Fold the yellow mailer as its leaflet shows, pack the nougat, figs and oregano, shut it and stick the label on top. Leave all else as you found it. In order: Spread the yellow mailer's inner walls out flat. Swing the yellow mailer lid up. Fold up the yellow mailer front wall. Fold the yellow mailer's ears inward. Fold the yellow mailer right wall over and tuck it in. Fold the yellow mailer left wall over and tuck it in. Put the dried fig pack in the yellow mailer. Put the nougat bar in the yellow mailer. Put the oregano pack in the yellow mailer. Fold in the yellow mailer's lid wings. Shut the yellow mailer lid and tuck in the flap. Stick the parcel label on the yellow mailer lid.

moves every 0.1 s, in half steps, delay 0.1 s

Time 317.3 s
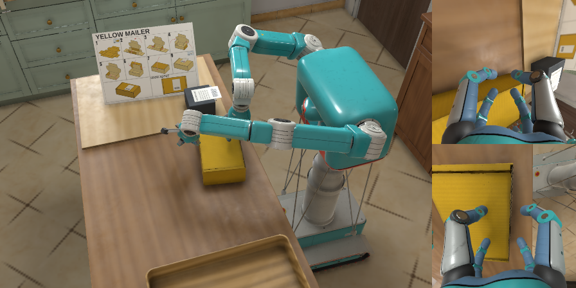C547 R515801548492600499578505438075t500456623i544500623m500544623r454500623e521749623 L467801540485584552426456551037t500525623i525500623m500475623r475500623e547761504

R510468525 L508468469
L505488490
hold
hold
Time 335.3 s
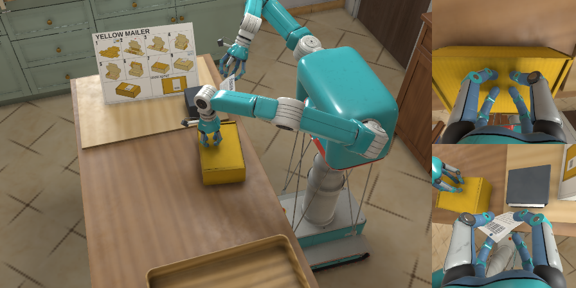C547 R506784608461581456538558572047t500470623i529500623m500530623r470500623e543754701 L489809542505600500421504562028t500522624i521500624m500480623r480500623e552747512

R503478482r500500499 L501466490508498501500t500494500i494500500m500505500r505500500
R505478480498500502500 L504462474522494503500t500498499i498500499m500501499r501500499e517472451
R500482468494498504500 L505464456536490504500t500488494i482500491m500518491r518500491
R493492450486496507500 L504466444546488505500t500497500i497500500m500502500r502500500
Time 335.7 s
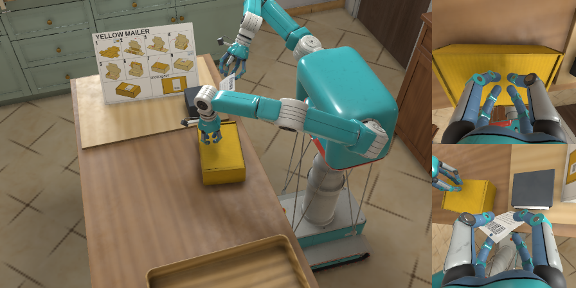C547 R507780602460579454537560571047t500470623i529500623m500530623r470500622e539752698 L489802537503599516419493558013t500514622i513500622m500488621r487500621e555743502

R490500441483496509500 L504468440550488505500t500492496i488500494m500511494r511500494
R490500439481494511500r500500501 L504468440550488503500t500487492i481500487m500518487r518500487
R490500439481494511500 L503474454538490501500t500503502i505500503m500495503r495500503
R490500439481494511500r500500501 L503486478518496501500
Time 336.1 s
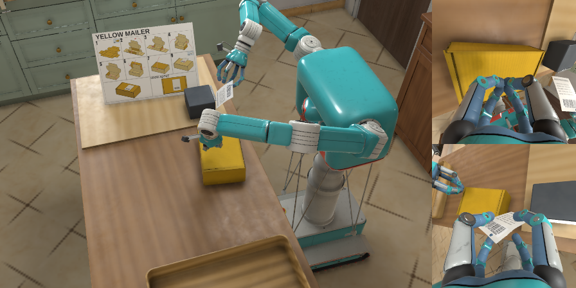C547 R504780588456569442530572563047t500470623i529500623m500530623r470500623e532755691 L489795525497587549415473544002t500508620i507500619m500493619r494500619e561744480

R488500441481494511500 Li507500504
R488500441481496511500e472510466 L502496502500500500500
R490500439483496511500e469514462 L502498500
R492498438483494511500e469520462
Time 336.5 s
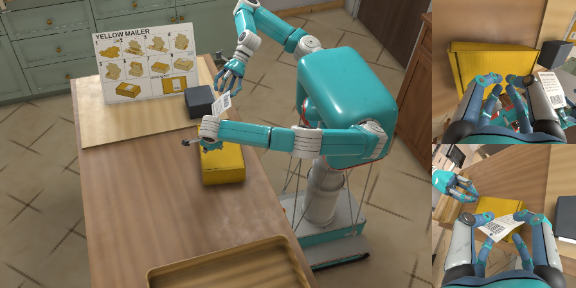C547 R501780574454557432521582554047t500470623i529500623m500530623r470500623e525758684 L489795525497586551415472544013t500513623i513500623m500487623r487500623e561745479

R490500441481496511500
R488500441481496511500
R490500443483496509500
R491506449486498505500
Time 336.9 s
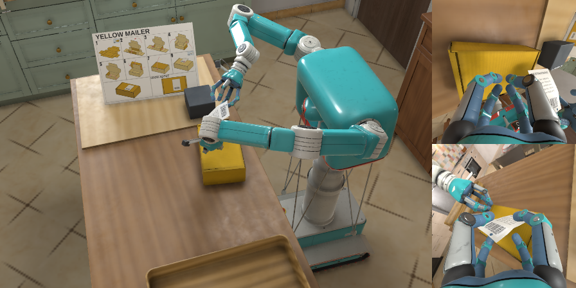C547 R498781561452543423513590542047t500470623i529500623m500530623r470500623e519764674 L489795525497586550415472544013t500513623i513500623m500487623r487500623e561745479

R491512458490498501500r500500499
R492520468496498494500
R492524476501500488500
R492526476503500486500
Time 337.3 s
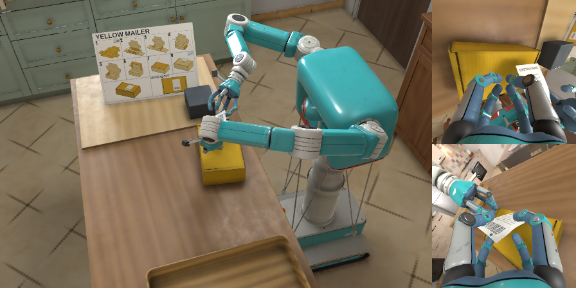C547 R496785553455543421517590539047t500470623i529500623m500530623r470500623e515769668 L489795525497586550415472544013t500513623i513500623m500487623r487500623e561745479

R495518482501500490500
R499508492
hold
Rr500500501
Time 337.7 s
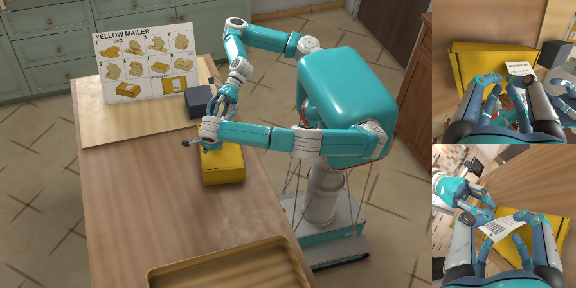C547 R495788551457545422521589540047t500470623i529500623m500530623r470500623e514771665 L489795525497586550415472544013t500513623i513500623m500487623r487500623e561745479

hold
hold
R502496502r501500500
R504494502e502490504
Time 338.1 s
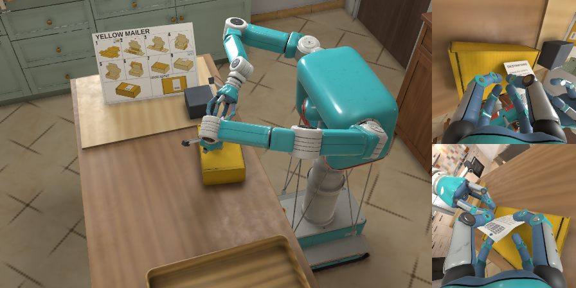C547 R495788551457545422521589540047t500470623i529500623m500530623r470500623e514771665 L489795525497586550415472544013t500513623i513500623m500487623r487500623e561745479

hold
hold
hold
hold
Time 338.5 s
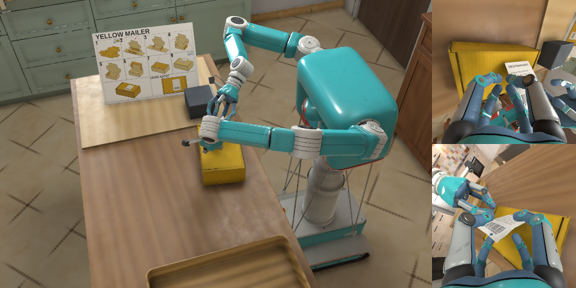C547 R496788551457545422521589540047t500470623i529500623m500530623r471500623e515769665 L489795525497586550415472544013t500513623i513500623m500487623r487500623e561745479

R496506500 L500500504501494492500
R494514500 L501502508501488484500
R498516502 L499504508501486482500
R506514502500500498500 L499502508501486482500
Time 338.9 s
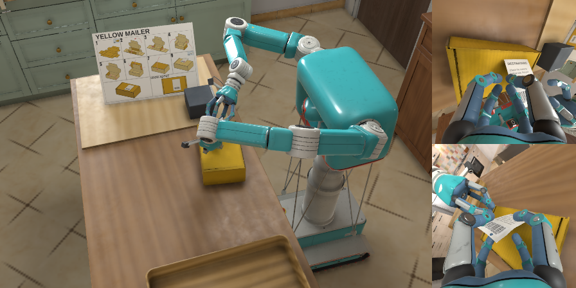C547 R495791551457545422521589540047t500470623i529500623m500530623r471500623e514771666 L489796526502586551409480537013t500513623i513500623m500487623r487500623e559747482

R516512501 L501502508501486482500
R520512501502500496500 L499504508499486482500
R518512503502500494500 L499504508499486482500
R518514503504498494500 L500502506499486482500
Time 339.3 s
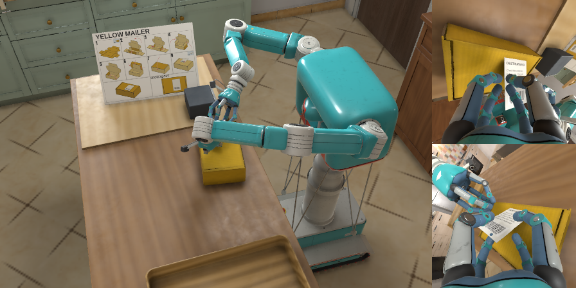C547 R498794551458547422524588540047t500470623i529500623m500530623r471500623e514773666 L488797528508585552404493527013t500513623i513500623m500487623r487500623e555750486

R516516501504498494500 L500502506499486482500
R512518499503498492500 L499504508499486482500
R508520501505496492500 L498504506499488482500
R506518502505496492500r500500499 L498502506499488482500
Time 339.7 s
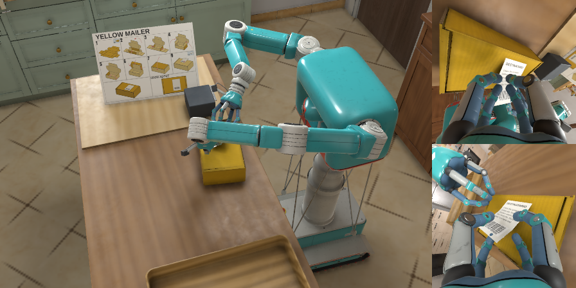C547 R500799551463552423528585544047t500470623i529500623m500530623r471500623e514774665 L488799529515584552402507517013t500513623i513500623m500487623r487500623e552754491

R504510500 L500500506
R502502500
Rr499500500 L502496500498500500500
hold
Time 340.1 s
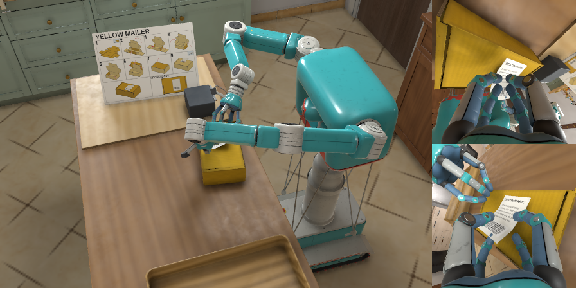C547 R501801551465554423530584545047t500470623i529500623m500530623r471500622e514775665 L488799530517584552402512514013t500513623i513500623m500487623r487500623e551755494

L502498500500500500500
hold
Rr499500501
L501498514
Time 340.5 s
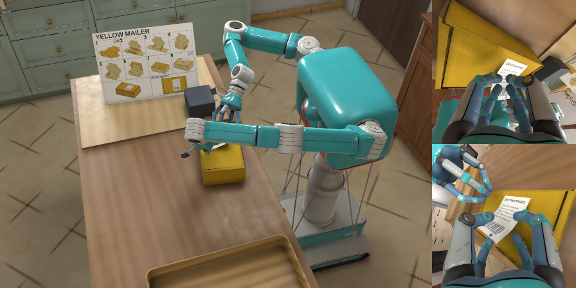C547 R501801551465554423530584545047t500470623i529500623m500530623r470500623e514775665 L488799530517584552402512514013t500513623i513500623m500487623r487500623e551756494

Rr500500501 L501504538
L501510552
Rr501500500 L503514552
L503516542
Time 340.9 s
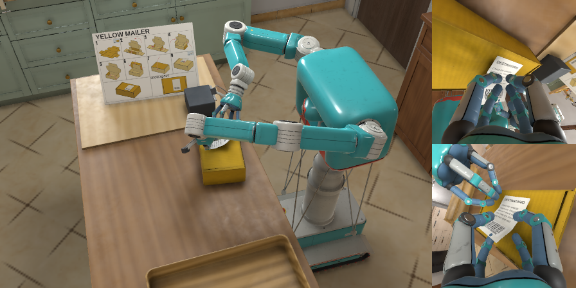C547 R501801551465554423530584545047t500470623i529500623m500530623r470500624e514775665 L488802539518584552402512514013t500513623i513500623m500487623r487500623e550756497

L500518528
L501520518
L501518508
L502514502
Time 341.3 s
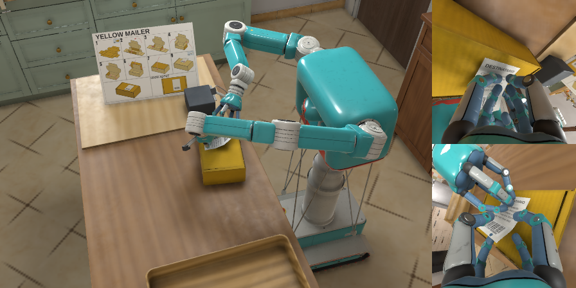C547 R501801551465554423530584545047t500470623i529500623m500530623r470500624e514775665 L488806543518584552402512514013t500513623i513500623m500487623r487500623e549757499

Rr501500499 L502508502e500498502
L502504502
L502504502
Li501500500
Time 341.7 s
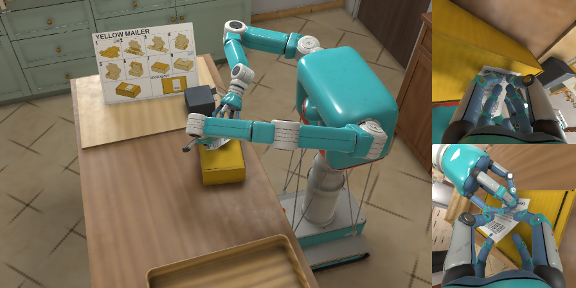C547 R501801551465554423530584545047t500470623i529500623m500530623r471500623e514775665 L488808544517584552402512514013t500513623i512500622m500487623r487500623e549758499

L502502500
Li504500501
Rr499500501
Li505500502
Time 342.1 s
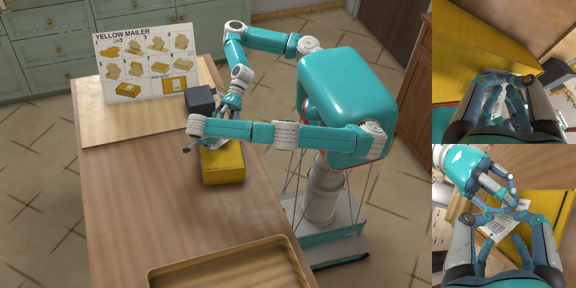C547 R501801551465554423530584545047t500470623i529500623m500530623r471500623e514775665 L488808544517584552402512514013t500513623i511500621m500487623r487500623e549758499

Rr498500501 Li506500503
hold
Li507500503
Li507500503
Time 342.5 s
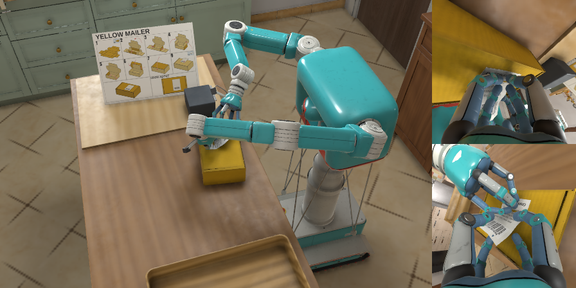C547 R501801551465554423530584545047t500470623i529500623m500530623r470500623e514775665 L488808544517584552402512514013t500513623i511500622m500487623r487500623e549758499

R500496500502500502500t500493500i508500500m500508500r491500500 Li508500504
R496496500505498508500t500484500i516500500m500516500r480500499 L502502502
R494494502505496514500t500482500i519500500m500519500r474500498 L502504502i509500504
R496490502505494516500r475500497
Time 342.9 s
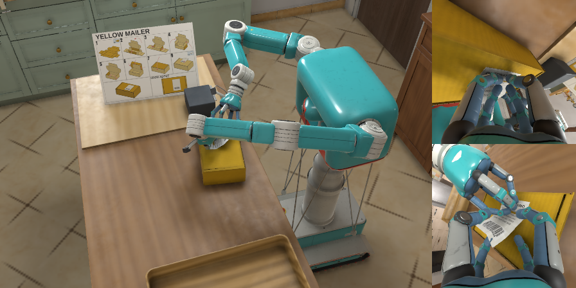C547 R499801551463554424524584548073t500456623i542500624m500542624r458500623e514774665 L488808544517584552402512514013t500513623i511500622m500487623r487500623e549758499

R498488502507494516500r480500497 L502504502i510500504
R498490500507496516500r485500497e502480496 Li511500505
R498490500507496516500e502482494 Li512500505
R496488502507496516500r502500500 Li513500505
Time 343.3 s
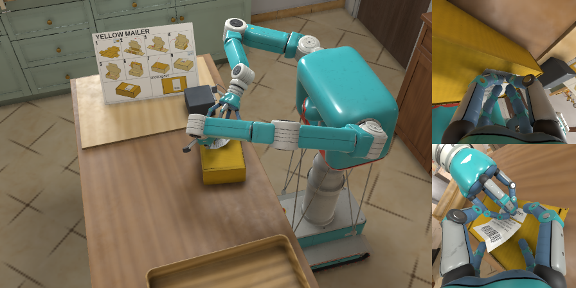C547 R498799552458553426512584553086t500451623i549500624m500549623r439500621e514770664 L488808544517584552402512513013t500513623i511500622m500487623r487500623e549758499

R494492502509496515500r510500502
R494490500509496515500r511500502 Li514500505
R496490500507498516500
R498490500507498516500r504500501 Li515500505
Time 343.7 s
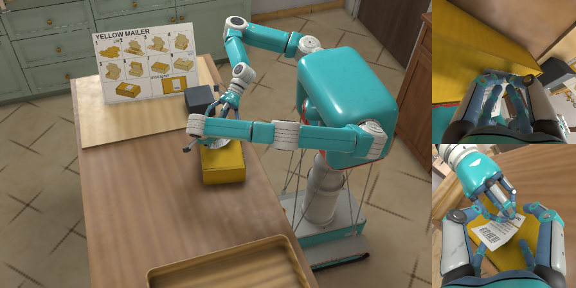C547 R497798552454552428501581558086t500451623i549500624m500550623r448500623e514768663 L488808544517584552402512514013t500513623i511500622m500487623r487500623e549758499

R498490500507498512500
R496494502504500506500 Li516500505
R496496502502502502500 Li516500505
Li517500505
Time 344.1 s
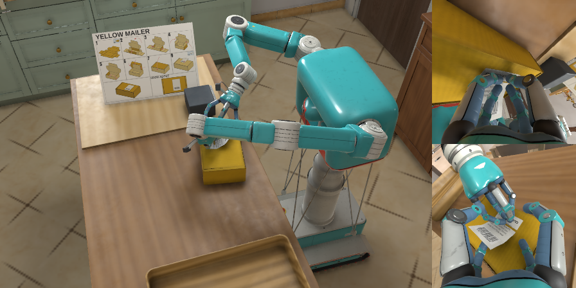C547 R496797552451552430496579561086t500450623i549500624m500550623r450500623e514767662 L488808544517584552402512514013t500513623i511500622m500487623r487500623e549758499

hold
Li517500505
Li518500505
hold
Li518500506
Li518500506
Li519500506
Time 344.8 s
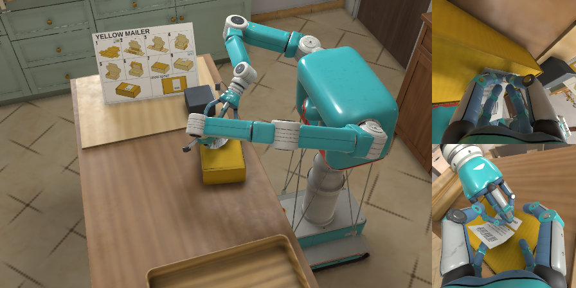C547 R496796552451552430496579561086t500450623i549500624m500550623r450500623e514767662 L488808544517584552402512514013t500513623i512500622m500487623r487500623e549758499

hold
Li519500506
hold
Li520500506
R506500502
R514502505
R518500507 Li520500506
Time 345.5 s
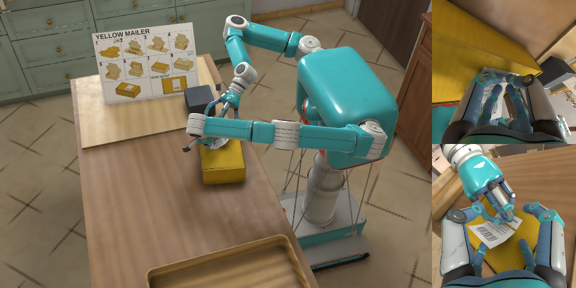C547 R497797553451552430496579561086t500450623i549500624m500550623r450500623e514767663 L488808544517584552402512514013t500513623i513500622m500487623r487500623e549758499

R516500507
R518502507 Li521500506
R516500507
R512498503
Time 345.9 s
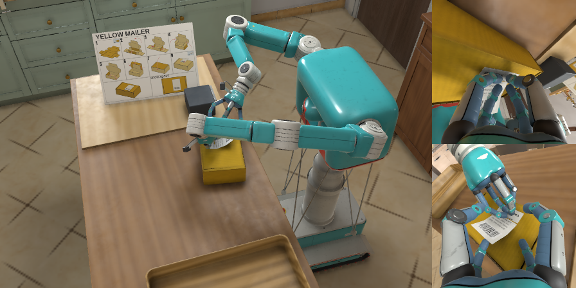C547 R501798554451552430496579561086t500450623i549500624m500550623r450500623e514767664 L488808544517584552402512514013t500513623i513500623m500487623r487500623e549758499

hold
Li521500506
hold
R500498502t500502500i497500500m500497500r503500500 Lt500503500i525500506m500497500r497500500
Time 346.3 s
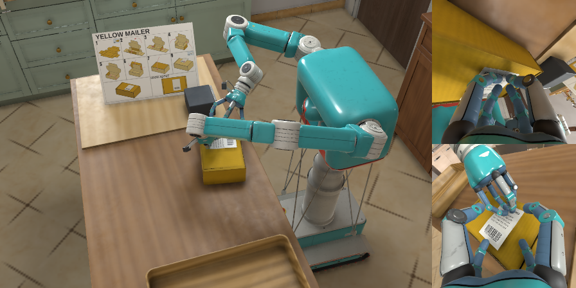C547 R501797555451552430496579561086t500450623i549500624m500550623r450500623e514768664 L488808544517584552402512514013t500513623i513500623m500487623r487500623e549758499

R503486520t500510500i489500500m500489500r512500500e509484521 L502494496t500508500i531500504m500492500r492500500
R507472542t500511500m500488500 L502478498498500500500i533500504m500492500r492500500
R508466556504502496500t500507500i494500500m500494500r506500500 L506476500492506507500i530500502
R508468564509504489500t500508499i488500498m500488498r512500498 L512484501487514513500t500502500
